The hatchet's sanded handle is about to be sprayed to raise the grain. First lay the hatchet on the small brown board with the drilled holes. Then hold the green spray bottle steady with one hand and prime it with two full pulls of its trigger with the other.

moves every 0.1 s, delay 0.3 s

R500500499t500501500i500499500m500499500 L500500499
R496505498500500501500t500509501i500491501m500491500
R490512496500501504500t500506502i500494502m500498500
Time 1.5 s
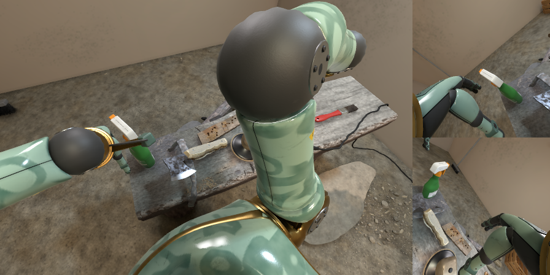C559 R530582325500600500439500579081t513490603i518589604m503590605e510520274 L448590293500600500561500421080t513510603i518411604m503410605e435525230

R483520495500502507500t500521503i500487502m500491500
R477526494500503508500t500505500i500496500m500495500
R474531492499503510500t500501499i500499499m500495500
R478527493499502508500t500495498i500502499m500497500
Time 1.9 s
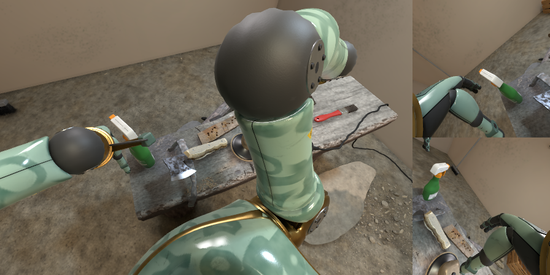C559 R527585324496600500440498580075t513496605i518583606m503585605e510520275 L448590293500600500561500421080t513510603i518411604m503410605e435525230

R489513497499501504500t500504500i500497500m500496500
R498503499t501522499i499485500m500491499
Rt500505500i500498500m500498500
Rt500494499i500504499m500502500
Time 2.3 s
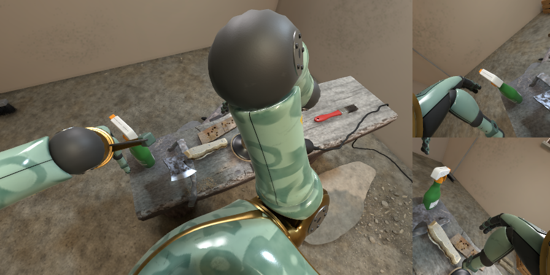C559 R517597322484599499443492582066t513501605i518579606m503579605e508522278 L448590293500600500561500421080t513510603i518411604m503410605e435525230

hold
hold
Ri500501500
R500499498
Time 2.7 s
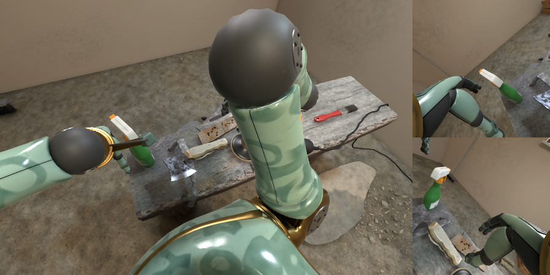C559 R517597322483599498444492582056t513507605i518575606m503576605e508522279 L448590293500600500561500421080t513510603i518411604m503410605e435525230

hold
hold
hold
R500497499 L500497499
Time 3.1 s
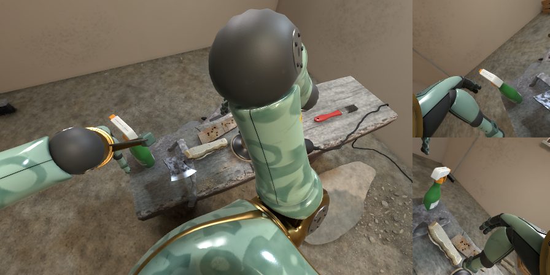C559 R517597322483599498443492582064t513501604i518578605m503578605e509522279 L448590293500600500561500421080t513510603i518411604m503410605e435525230

R500490499e499492501 L500490499e499492501
R500483499e499483503 L500484498e499483502
R500482499e499481503 L500483498e500481502
R500487499e499487502 L500487499e500487502
hold
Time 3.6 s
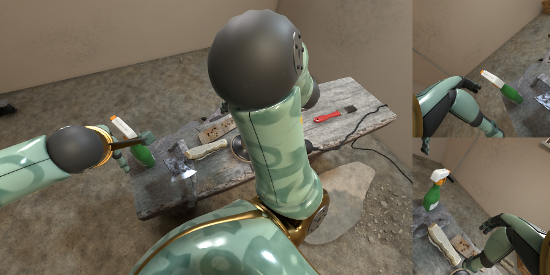C559 R517596322483599498444492582064t513501604i518578605m503578605e508522278 L448589293500600500561500421080t513510603i518411604m503410605e435525229

hold
hold
hold
R499500499
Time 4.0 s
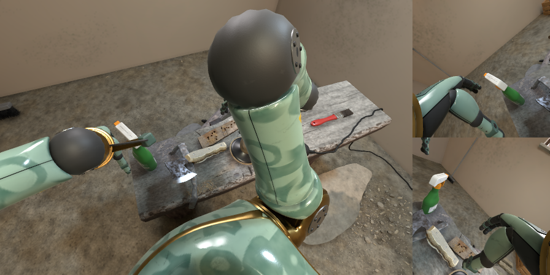C559 R517597322483599498443492582064t513501604i518578605m503578605e508522279 L448590293500600500561500421080t513510603i518411604m503410605e435525230

R496508503500501502500
R492517508500501504500
R488525510500502505500
R484532510500502506500
R480537507500502506500
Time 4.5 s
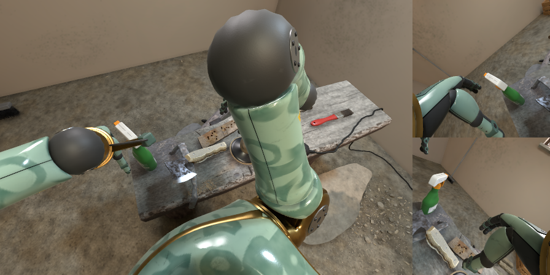C559 R516599323482598498444491582064t513501604i518578605m503578605e508523281 L448590293500600500561500421080t513510603i518411604m503410605e435525230

R477540501500502507500
R477540493500503508500e491536531
R477538487500503507500
R480532482500502506500
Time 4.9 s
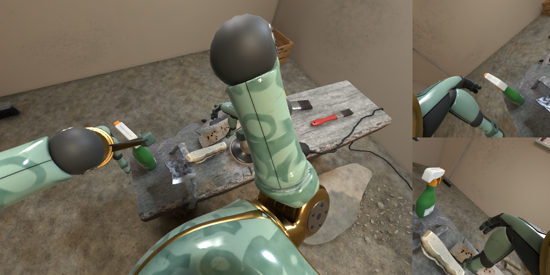C559 R509612327474596498447487584064t513501604i518578605m503578605e509530294 L448590293500600500561500421080t513510603i518411604m503410605e435525230

R483526481500501505500
R487519483500501503500
R491513486500501502500
R495506491
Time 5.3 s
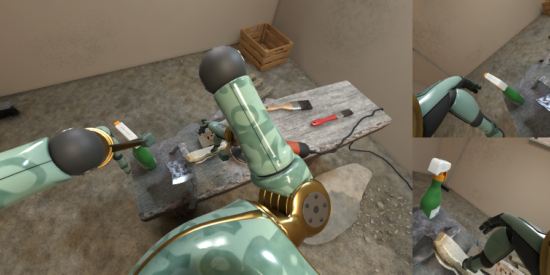C559 R499629322464593499452482586064t513501604i518578605m503578605e505546305 L448590293500600500561500421080t513510603i518411604m503410605e435525229

R498502497500500501500
R500500499
hold
R500500499t500505500i500496500m500496500
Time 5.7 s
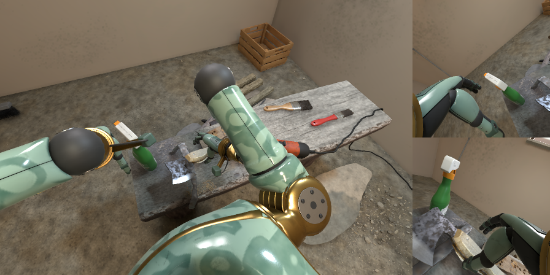C559 R494635317460592500454480587064t513501604i518578605m503578605e503554308 L448590293500600500561500421080t513510603i518411604m503410605e435525230

R497506499t500506500i500495500m500495500
R495512499500499500500t500506500i500495500m500495500
R494516499t500505500i500498500m500499500
R492518499t501514500i500492500m500496500
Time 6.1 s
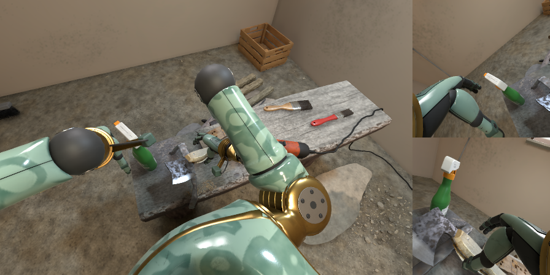C559 R494635317460592500454480587063t513502604i518577605m503577605e503554308 L448590293500600500561500421080t513510603i518411604m503410605e435525230

R493516499t500504500i500497500m500498500
R495512499t500498500i500499500
R497506499500500501500t499493500i500503500
Rt500494500
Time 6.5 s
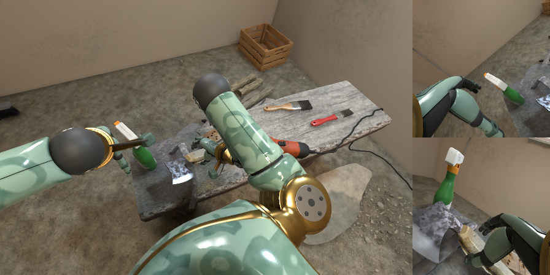C559 R492641317460592499453480586052t513508604i518572605m503573605e502560309 L448590293500600500561500421080t513510603i518411604m503410605e435525230

R500500500500500500500t500497500
Rt500499500
Rt500501500
Rt501504500i500497500m500497500
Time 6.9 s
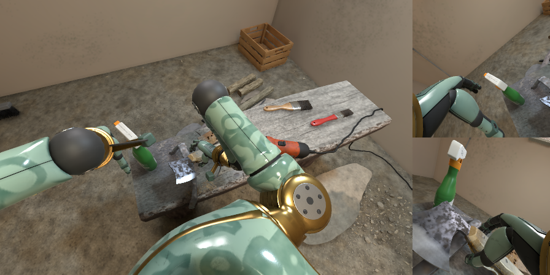C559 R490645317459591499454480586050t512508604i518571605m504571605e501564309 L448590293500600500561500421080t513510603i518411604m503410605e435525230

Rt502517500i500485500m500486500
R500500499t502521501i501486500m500485499
Ri501480496m500481494
Rt501501499i500480494m500481492
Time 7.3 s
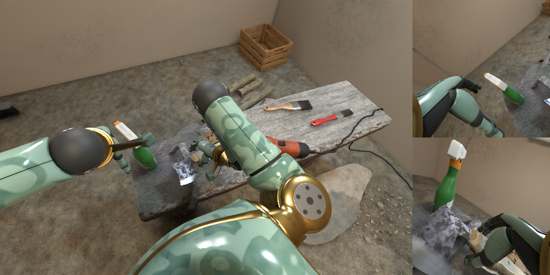C559 R490645317459591499454480586051t513507604i518571605m504571605e501563309 L448590293500600500561500421080t513510603i518411604m503410605e435525230

Rt502514498i500480493
Rt503532494i499481492m501482491
Ri497482491m501483490
Ri496483491m501483490
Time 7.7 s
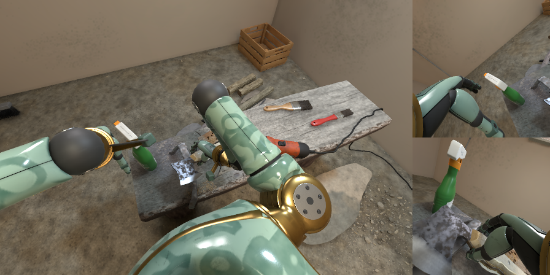C559 R490645317459591499454480586032t513513607i519556604m503558604e501563309 L448590293500600500561500421080t513510603i518411604m503410605e435525230

Rm501484489
Rt504540494
Ri495486492m501485490
hold
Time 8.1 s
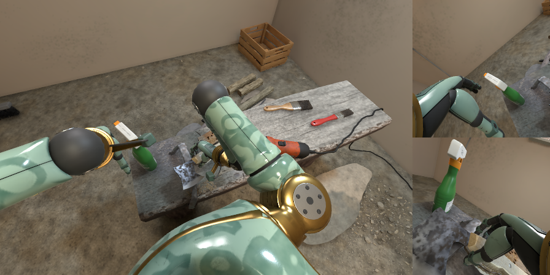C559 R490646317459591499453480586030t512506607i523546602m503552601e501564309 L448590293500600500561500421080t513510603i518411604m503410605e435525229

hold
hold
R499498500
R497496502t507540494
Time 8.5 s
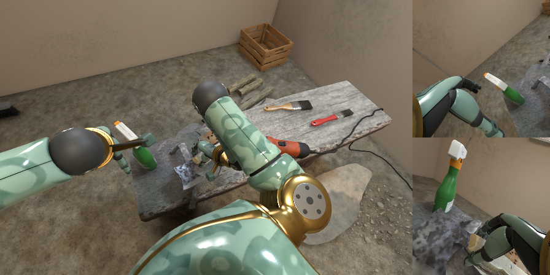C559 R490646317459591499453480586031t511506607i517548602m506551600e501564309 L448590293500600500561500421080t513510603i518411604m503410605e435525229

R496493503
R495491504
R496490504
R497488504t504540494m497486491
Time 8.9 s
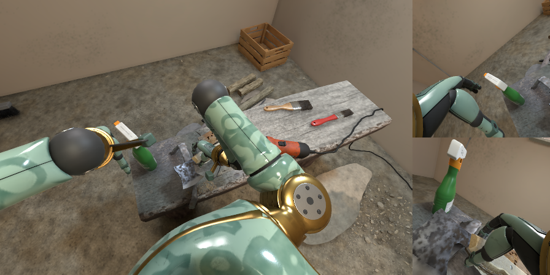C559 R489645317459591499453480586030t510506607i516548602m507551600e501563309 L448590293500600500561500421080t513510603i518411604m503410605e435525229

R499489503
R500493502
R500496501
hold
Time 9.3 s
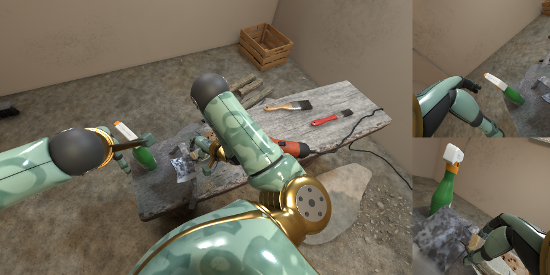C559 R487641319459591499454480586030t513506607i516548602m507550599e501558307 L448590293500600500561500421080t513510603i518411604m503410605e435525229

hold
R501501499501499497500
R501504499501497493500
R502507499501496491500
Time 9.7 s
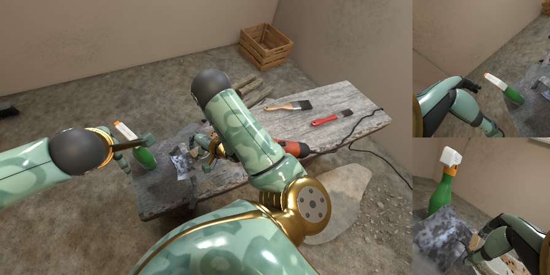C559 R487640320459591499454480586030t513506607i516547602m507550599e501556307 L448590293500600500561500421080t513510603i518411604m503410605e435525229

R502509499502495490500
R502510499502495491500
R502509499502496492500m497486490
R502507499501497494500
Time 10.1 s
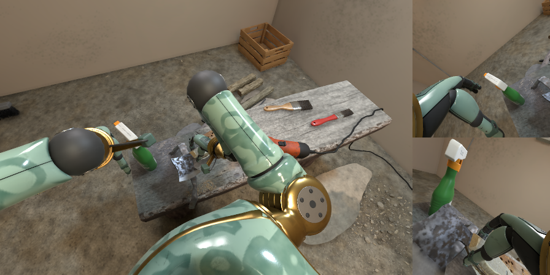C559 R488642320467594498449483584030t513506607i516547602m507550599e499556306 L448590293500600500561500421080t513510603i518411604m503410605e435525229

R501504499e493505495
R500502499500500498500m497485490e495503496
hold
R500501499
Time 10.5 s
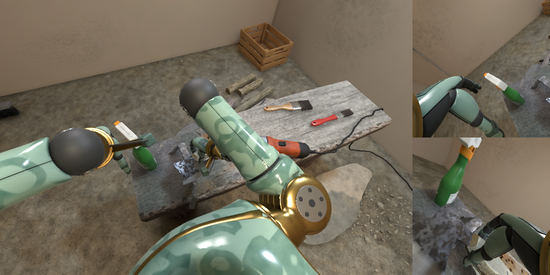C559 R489647320477597499442487581030t513506607i515548602m506550599e496558304 L448590293500600500561500421080t513510603i518411604m503410605e435525229

R500501499501500500500
hold
Rt501528498i500495497m497488494
Rt497494499i499509499m497513506
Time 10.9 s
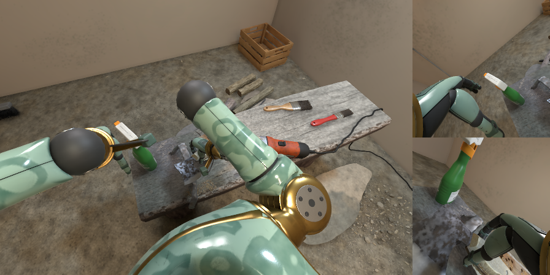C559 R489648321479598498442489580030t513505607i516547602m507550599e495559303 L448590293500600500561500421080t513510603i518411604m503410605e435525230

Rt496488497i499509499m496519506
Rt496483495i498509498m494519505
R500501499t497487496i499513500m495515502
Rt498495499i501513503m499503501
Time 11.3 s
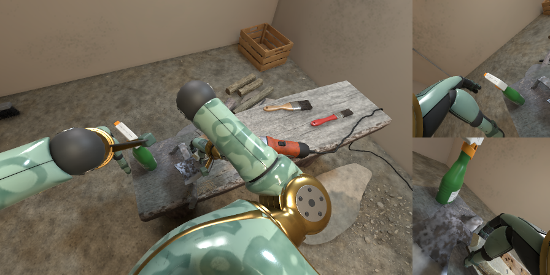C559 R489648321479598499442489580036t511504607i516551601m505554602e495559303 L448590293500600500561500421080t513510603i518411604m503410605e435525230

Ri503506503m502497500
Ri503500503
Rt499500500i502499502
Rt500499500i501500502m501498500
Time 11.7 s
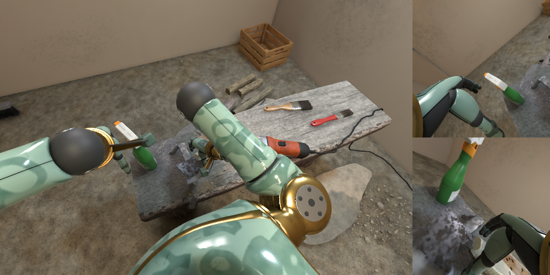C559 R489648320479598499442488580065t507490603i515566602m501570606e495559303 L448590293500600500561500421080t513510603i518411604m503410605e435525230

Rt500499500
hold
hold
R505501497501499501500t506502501i500506500m500506500
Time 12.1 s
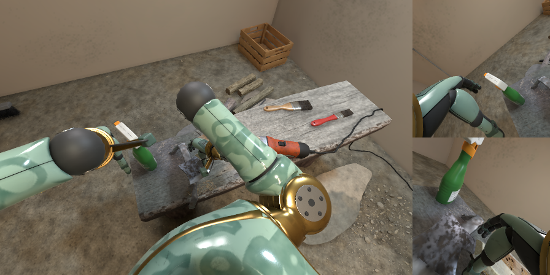C559 R489648320479598499442488580062t507491603i517565605m503566605e495559303 L448590293500600500561500421080t513510603i518411604m503410605e435525230

R511502495501498503500t506510502
R515502496501498504500t505515501
R516503499501497504500
R516503503501497503500t500503500i500498500m500499499
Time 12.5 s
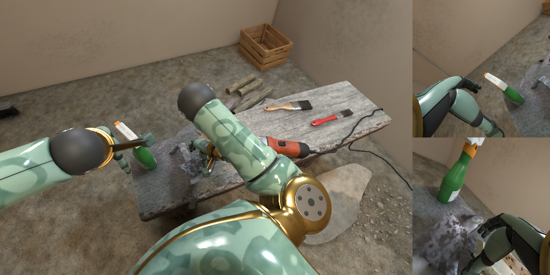C559 R491648320478598500441487580064t510492604i518568605m503568606e495560304 L448590293500600500561500421080t513510603i518411604m503410605e435525230

R514503506502498503500t500512500i500490499m500495499
R510502506501498503500t500504500i500498500m500499500
R506501504501498502500t501515499i500494500m500497500
R503500502t500498500i500506501m500503501
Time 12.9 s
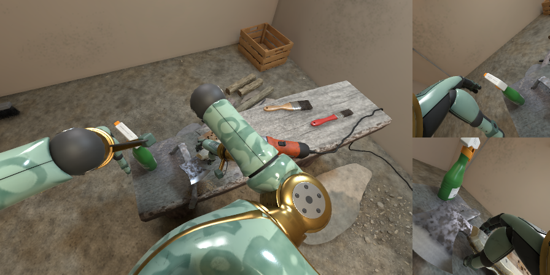C559 R497650321473596500439482577054t513504605i518570605m503570605e500566309 L448590293500600500561500421080t513510603i518411604m503410605e435525230

R501500500i500505500
Rt499494500i500506500m500503500
Ri500502500
Rt500497500i500502500m500502500
